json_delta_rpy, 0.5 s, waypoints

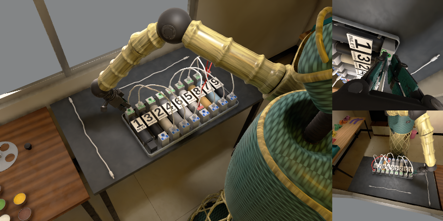R 804 -55 137, -13 -40 -91, 95 -32 0, 12. Base. Camera 138 497 1295, 34 -47 -82, -80 -61 2

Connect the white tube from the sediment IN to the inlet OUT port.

{"arm": {"position": {"x": -0.5, "y": -1.2, "z": -10.8}, "grip": 0.00}}
